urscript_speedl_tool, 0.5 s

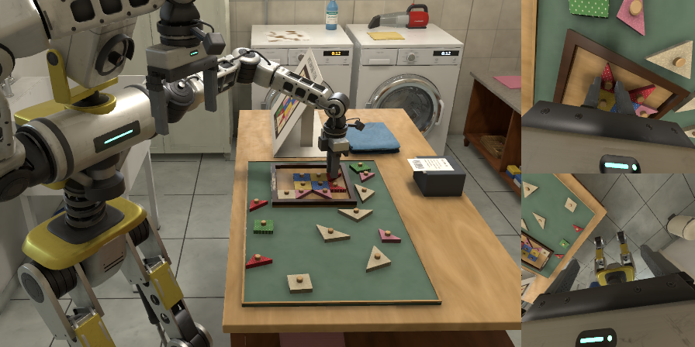R -123 305 771, 0 100 0, -56 0 -83, 110. L 210 701 1309, 0 100 1, 22 1 -98, 25. Base. Camera 743, 0 48 88, 100 1 0

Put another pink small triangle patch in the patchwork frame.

speedl(in_tool([0.000, 0.000, 0.000, 0.00, 0.00, 0.00]), a=5) # right
rq_move(0) # right
speedl(in_tool([0.009, 0.060, -0.053, 0.00, 0.00, 0.00]), a=5) # left
rq_move(196) # left
set_base([0.000, 0.000, 0.000])
